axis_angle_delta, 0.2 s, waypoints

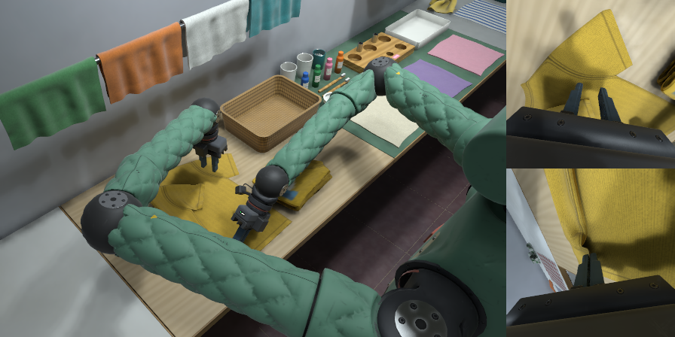R 566 159 28, 0 67 -74, 0 -74 -67, 2. L 828 20 57, -1 0 -100, -96 -29 1, 30. Base. Camera 63 620 1027, 48 -51 -71, -71 -70 2

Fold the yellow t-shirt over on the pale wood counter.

right position: -0.1 0.1 0.0; gripper: 0.0
left position: 0.0 0.0 0.0
base: 0.0 0.0 0.0
